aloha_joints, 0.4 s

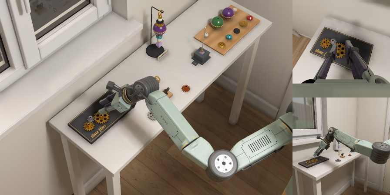R joints -90 80 74 90 122 71 -33, 742 496 78, 55 37 -75, 56 -83 0, 23. Torso joints 600. Camera -230 1038 1541, 49 -37 -79, -59 -80 1
[-1.567, 1.403, 1.288, 1.578, 2.127, 1.233, -0.574, 0.20, 0.600]

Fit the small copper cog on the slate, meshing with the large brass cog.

[-1.604, 1.397, 1.308, 1.856, 2.183, 1.365, -0.794, 0.24, 0.600]
